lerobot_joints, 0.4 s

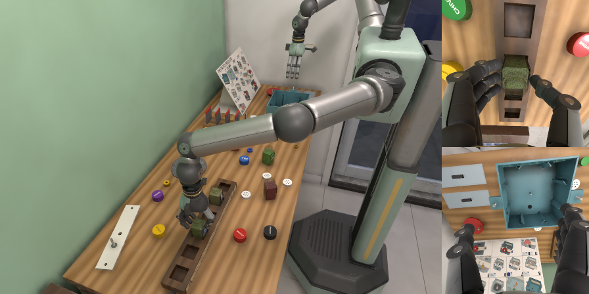R joints -18 128 23 131 -64 26 61, 400 -334 269, 1 0 -100, 0 100 0, 126, tips 0 -75 145, 23 74 147, 0 74 147, -23 74 147. L joints 100 58 -125 56 -70 19 89, 542 604 87, -1 0 -100, -100 1 1, 45, tips 0 32 145, 23 -29 146, 0 -31 147, -23 -30 147. Torso joints 785. Base. Camera 212 1126 859, 32 -73 -60, -93 -36 -5
{"right_j1.pos": -18.5, "right_j2.pos": 128.5, "right_j3.pos": 23.5, "right_j4.pos": 130.8, "right_j5.pos": -64.5, "right_j6.pos": 26.2, "right_j7.pos": 61.3, "right_grip.pos": 100, "right_thumb_x.pos": 0.0, "right_thumb_y.pos": -75.3, "right_thumb_z.pos": 145.1, "right_index_x.pos": 23.0, "right_index_y.pos": 73.7, "right_index_z.pos": 146.7, "right_middle_x.pos": 0.0, "right_middle_y.pos": 73.6, "right_middle_z.pos": 146.7, "right_ring_x.pos": -23.0, "right_ring_y.pos": 73.6, "right_ring_z.pos": 146.7, "left_j1.pos": 99.5, "left_j2.pos": 57.6, "left_j3.pos": -125.4, "left_j4.pos": 55.5, "left_j5.pos": -70.0, "left_j6.pos": 19.4, "left_j7.pos": 89.2, "left_grip.pos": 36, "left_thumb_x.pos": 0.0, "left_thumb_y.pos": 31.8, "left_thumb_z.pos": 144.9, "left_index_x.pos": 23.0, "left_index_y.pos": -28.8, "left_index_z.pos": 146.4, "left_middle_x.pos": 0.0, "left_middle_y.pos": -30.8, "left_middle_z.pos": 146.9, "left_ring_x.pos": -23.0, "left_ring_y.pos": -29.8, "left_ring_z.pos": 146.6, "t1.pos": 785.4, "forward.pos": 0.0, "left.pos": 0.0, "turn_left.pos": 0.0}

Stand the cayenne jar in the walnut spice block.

{"right_j1.pos": -18.4, "right_j2.pos": 128.5, "right_j3.pos": 23.5, "right_j4.pos": 130.8, "right_j5.pos": -64.6, "right_j6.pos": 26.3, "right_j7.pos": 61.3, "right_grip.pos": 100, "right_thumb_x.pos": 0.0, "right_thumb_y.pos": -75.3, "right_thumb_z.pos": 145.1, "right_index_x.pos": 23.0, "right_index_y.pos": 73.6, "right_index_z.pos": 146.8, "right_middle_x.pos": 0.0, "right_middle_y.pos": 73.6, "right_middle_z.pos": 146.8, "right_ring_x.pos": -23.0, "right_ring_y.pos": 73.6, "right_ring_z.pos": 146.8, "left_j1.pos": 107.9, "left_j2.pos": 58.4, "left_j3.pos": -126.6, "left_j4.pos": 60.3, "left_j5.pos": -76.2, "left_j6.pos": 18.6, "left_j7.pos": 86.1, "left_grip.pos": 47, "left_thumb_x.pos": 0.0, "left_thumb_y.pos": 39.4, "left_thumb_z.pos": 144.9, "left_index_x.pos": 23.0, "left_index_y.pos": -36.4, "left_index_z.pos": 146.4, "left_middle_x.pos": 0.0, "left_middle_y.pos": -37.4, "left_middle_z.pos": 146.9, "left_ring_x.pos": -23.0, "left_ring_y.pos": -36.6, "left_ring_z.pos": 146.6, "t1.pos": 785.1, "forward.pos": -0.1, "left.pos": 0.0, "turn_left.pos": 0.0}
